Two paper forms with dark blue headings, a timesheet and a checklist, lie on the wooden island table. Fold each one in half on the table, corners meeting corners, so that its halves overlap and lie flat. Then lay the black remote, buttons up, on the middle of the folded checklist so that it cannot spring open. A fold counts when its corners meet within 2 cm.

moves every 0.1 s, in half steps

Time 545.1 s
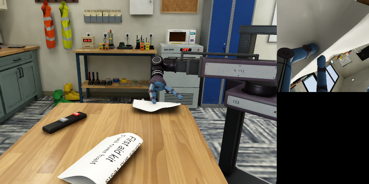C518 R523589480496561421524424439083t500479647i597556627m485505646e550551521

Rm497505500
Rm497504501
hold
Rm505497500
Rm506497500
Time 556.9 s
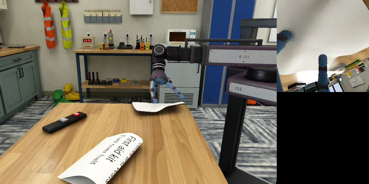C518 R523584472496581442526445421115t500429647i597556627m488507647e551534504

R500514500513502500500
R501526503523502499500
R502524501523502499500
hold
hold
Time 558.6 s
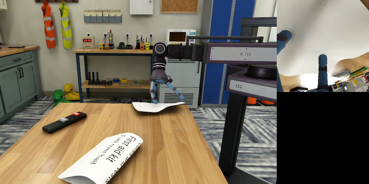C518 R523585473496588452525454415115t500429647i597556627m488507647e551531500

R499518502521498500500
R497518501519498499500
R500510500512500499500
hold
R500500500
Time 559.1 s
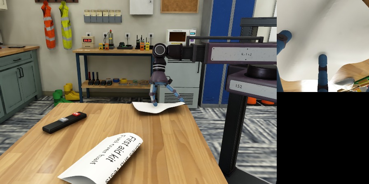C518 R523588473497592461525463411115t500429647i597556627m488507647e550531496

hold
hold
hold
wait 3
R500496500
R500488500e500488500
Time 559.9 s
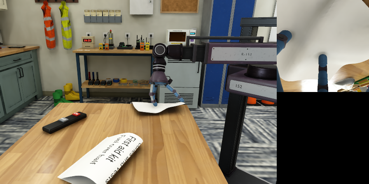C518 R523588473496592461525463411115t500429647i597556627m488507647e550531496

R500482500e500484500
hold
hold
hold
hold
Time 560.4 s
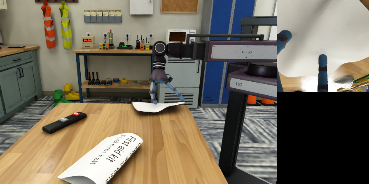C518 R523585473496592461525463411115t500429647i597556627m488507647e550529496

R501508498510500498500
R502514496522500498500
R500514496
R499506497512500499500
hold
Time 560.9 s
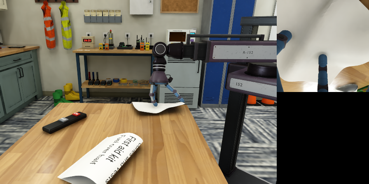C518 R523587473498595470525472407115t500429647i597556627m488507647e550529491

hold
hold
hold
R500498500
R500492500e500492500
R500486500e500486500
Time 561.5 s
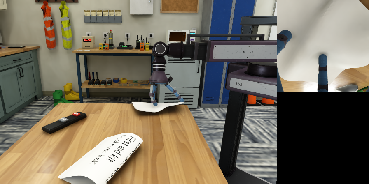C518 R523587473498596471525472407115t500429647i597556627m488507647e550528491

hold
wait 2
R500500500
hold
R500504500509500500500
R501510498523500499500
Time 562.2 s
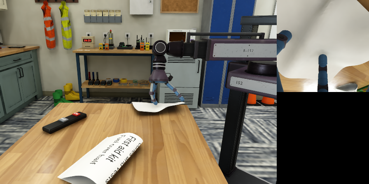C518 R523586473498596472525473407115t500429647i597556627m488507647e550527491

R499510497525500500500
R499506497
hold
hold
hold
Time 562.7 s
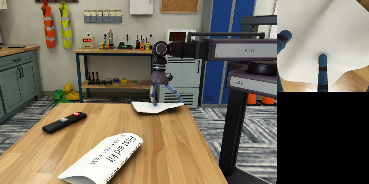C518 R523587473498598483525484404115t500429647i597556627m488507647e549527485

hold
hold
R500494500
R500490500
R500490500
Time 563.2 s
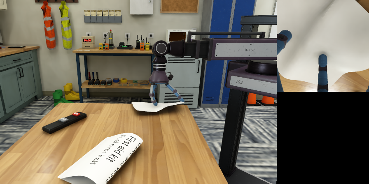C518 R523586473498598482525483405115t500429647i597556627m488507647e549526485

hold
hold
hold
hold
R501502498510500498500
R500504496520500497500
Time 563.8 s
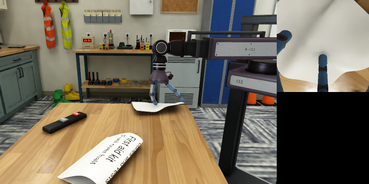C518 R523586473498599484525485404115t500429647i597556627m488507647e549525485

R498506495527500496500
R498504495529500497500
hold
hold
hold
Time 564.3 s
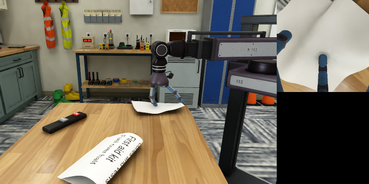C518 R523587473500600500525500403115t500429647i597556627m488507647e548525476

hold
hold
hold
hold
hold
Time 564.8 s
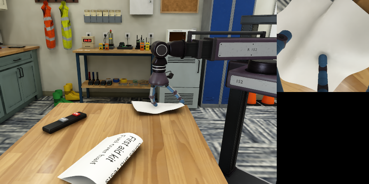C518 R523587473500600500525500403115t500429647i597556627m488507647e548525476

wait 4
R500500500
hold
R500502500
hold
hold
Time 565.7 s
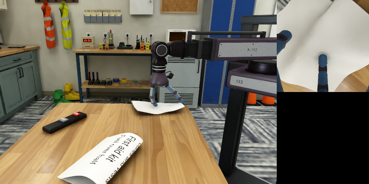C518 R523587473500600500525500403115t500429647i597556627m488507647e548525476

hold
hold
hold
R500502500
hold
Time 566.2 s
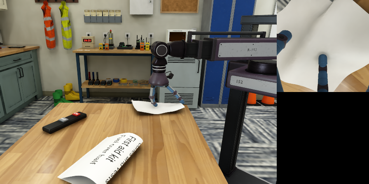C518 R523587473500600500525500403115t500429647i597556627m488507647e548525476

hold
hold
hold
hold
R500502500
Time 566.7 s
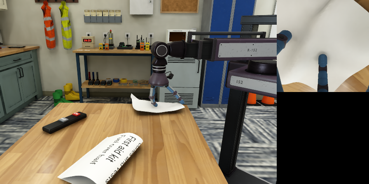C518 R523587472500600500525500403114t500429647i597556627m489506646e548526476

hold
hold
Rm499501501
hold
hold
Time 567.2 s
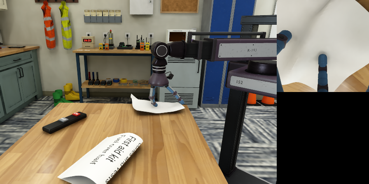C518 R523587472500600499525499403114t500429647i597556627m489506645e548526476

hold
R503500495
R506500489
R507500483
R508500481
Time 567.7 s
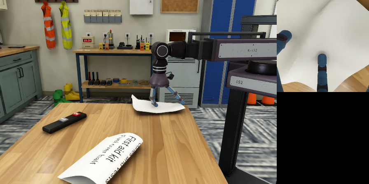C518 R524587471500600500524500403113t500429647i597556627m490504645e548526475

R506500480
R505500482
R504500488
hold
hold
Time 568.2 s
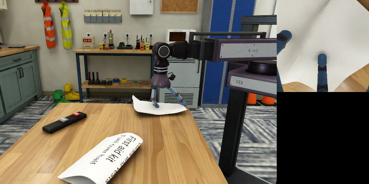C518 R525587468500600500525500403113t500429647i597556627m490504645e549526473

hold
hold
hold
hold
hold
R499500493
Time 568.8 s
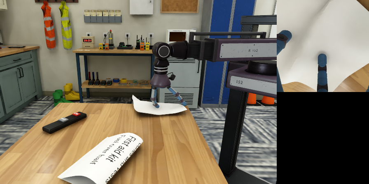C518 R525587468500600500525500403113t500429647i597556627m490504645e549526473

R498500487
R496500482
R496500482
R495500484
R494500486
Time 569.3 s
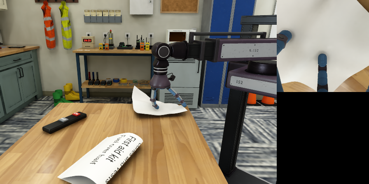C518 R524587465500600500525500403113t500429647i597556627m490505645e548526470

R497500489
hold
hold
hold
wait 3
R499500493502500501500
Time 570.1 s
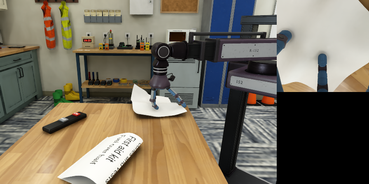C518 R523587464500600500525500403113t500429647i597556627m490505645e548526469

R499500486
R498500478
R499500477
R498500478501500498500
R498500478
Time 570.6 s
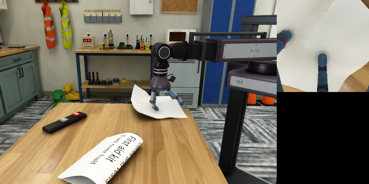C518 R523587459500600501524501403113t500429647i597556627m490505645e547526465

R498500478503500499500
R500500479
R499500486
R499500493
hold
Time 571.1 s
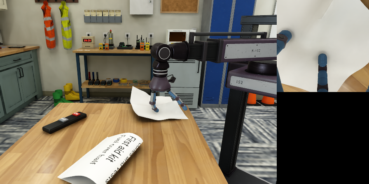C518 R523587456500600502524502403113t500429647i597556627m490505645e547526462

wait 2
R496500498500508500500
R492500498500516500500
R488500496500522500500
R488500498498522499500
R488500498497522501500
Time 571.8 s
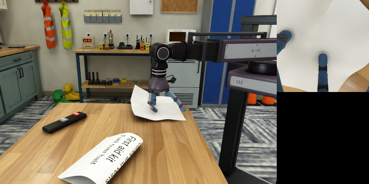C518 R521587456500600502514502401113t500429647i597556627m491505645e545526461

R488500498499522502500
hold
R494500499500508500500
hold
hold
